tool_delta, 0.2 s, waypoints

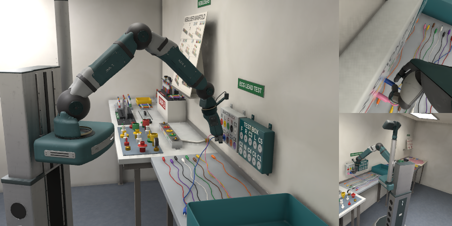R 218 438 1469, 20 70 68, 13 67 -73, 2, tips 15 34 106, 18 58 109, 7 45 63. Base. Camera 575, 0 22 98, 100 0 0

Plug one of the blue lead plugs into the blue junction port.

R485488474501495488510t501494501i499509499m500499505 B500500500
